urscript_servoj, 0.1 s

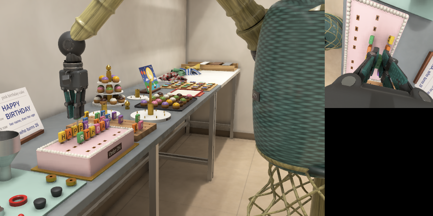R joints 140 -10 -1 98 12 -42 111, 778 -142 166, 1 -1 -100, 91 -41 1, 11. Torso joints 655. Base. Camera 542 973 447, -5 -97 -23, -100 6 0
servoj([2.4404, -0.1796, -0.0122, 1.7117, 0.2088, -0.7269, 1.9439])
rq_move(229)
set_torso([0.655])
set_base([0.000, 0.000, 0.0000])

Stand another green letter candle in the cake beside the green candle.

servoj([2.4437, -0.2280, 0.0241, 1.6961, 0.2287, -0.7381, 1.9836])
rq_move(254)
set_torso([0.654])
